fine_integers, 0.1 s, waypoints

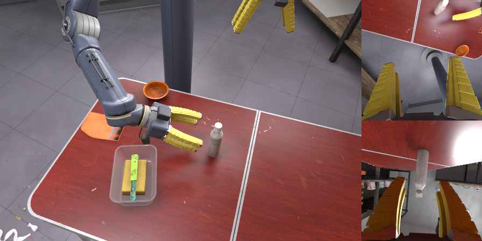R 641 78 111, 0 91 -42, -100 0 0, 76. L 470 240 353, 0 0 -100, 7 -100 0, 110. Camera 1117 35 778, -61 -1 -79, -2 100 0
64057,7841,11097,-15231,15203,9730,7573,46989,23979,35272,31391,1025,-11,11012

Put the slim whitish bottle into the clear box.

64087,11759,8382,-15294,15205,9708,5988,46996,24011,35257,31387,1030,-14,11015
